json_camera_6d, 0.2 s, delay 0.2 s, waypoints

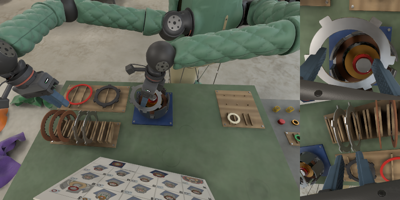R -307 12 509, 32 55 77, -94 12 31, 22. L -14 -17 605, -22 54 81, 27 -77 58, 80. Camera 629, -5 -57 -82
{"right": {"position": [-0.307, 0.012, 0.509], "rotation": [-0.080, 0.823, -0.562, -0.943, 0.121, 0.310], "gripper": 0.022}, "left": {"position": [-0.014, -0.017, 0.605], "rotation": [-0.935, -0.353, -0.023, 0.275, -0.767, 0.579], "gripper": 0.080}}

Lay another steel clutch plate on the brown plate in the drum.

{"right": {"position": [-0.350, 0.052, 0.542], "rotation": [-0.080, 0.823, -0.562, -0.994, -0.023, 0.108], "gripper": 0.022}, "left": {"position": [0.009, -0.025, 0.641], "rotation": [-0.960, -0.222, 0.171, 0.280, -0.794, 0.540], "gripper": 0.082}}
